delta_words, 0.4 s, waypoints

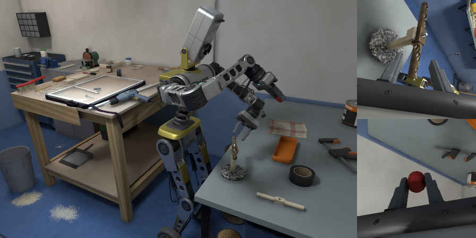R 421 396 1051, 72 68 -16, -16 39 91, 31. L 296 653 1198, -57 57 -60, -77 -63 13, 51. Base. Camera 845, -1 42 91, 100 3 0

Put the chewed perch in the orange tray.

R right 0 close 31 L left 27 down 26 near 27 B500500500
